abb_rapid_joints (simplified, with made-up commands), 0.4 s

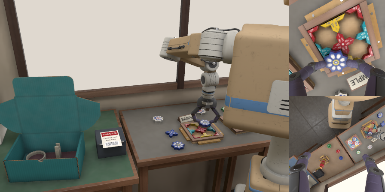R joints 156 -15 -128 67 -74 79 69, 343 -52 512, 0 0 -100, 0 100 0, 126, tips 0 -74 146, 0 74 147. L joints 69 48 -100 105 -68 -20 68, 311 318 33, 0 0 -100, -23 97 0, 43, tips 0 29 131, 0 -31 131. Torso joints 594. Base. Camera -889 173 732, 84 33 -43, 37 -93 1
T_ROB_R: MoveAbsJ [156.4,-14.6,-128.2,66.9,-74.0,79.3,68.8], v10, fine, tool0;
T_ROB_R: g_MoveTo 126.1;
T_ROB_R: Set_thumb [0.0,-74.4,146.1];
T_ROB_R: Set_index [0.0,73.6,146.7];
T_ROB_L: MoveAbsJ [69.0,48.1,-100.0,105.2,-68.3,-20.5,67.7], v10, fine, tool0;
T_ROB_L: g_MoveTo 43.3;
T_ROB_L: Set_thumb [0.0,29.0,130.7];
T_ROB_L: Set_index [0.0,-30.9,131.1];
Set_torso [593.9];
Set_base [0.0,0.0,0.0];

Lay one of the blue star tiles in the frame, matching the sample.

T_ROB_R: MoveAbsJ [156.3,-14.5,-128.3,66.9,-74.0,79.3,68.8], v10, fine, tool0;
T_ROB_L: MoveAbsJ [69.0,48.3,-100.1,104.5,-67.8,-20.2,66.3], v10, fine, tool0;
T_ROB_L: g_MoveTo 28.5;
T_ROB_L: Set_thumb [0.0,21.6,127.7];
T_ROB_L: Set_index [0.0,-20.5,127.1];
Set_base [0.1,0.1,0.0];
